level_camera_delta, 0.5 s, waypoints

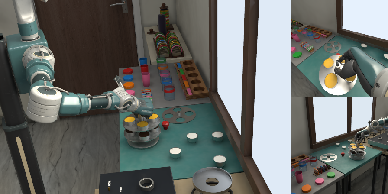R -90 799 1422, -19 81 56, 95 0 33, 8, tips 16 30 124, 16 61 125, 6 45 63, -10 43 56, -22 42 51. Base. Camera 1745, -4 46 89, 100 9 0

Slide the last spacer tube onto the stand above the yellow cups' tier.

R500500500500500500511t500492500i500509500m500501503r500498502l500499501 B500500500
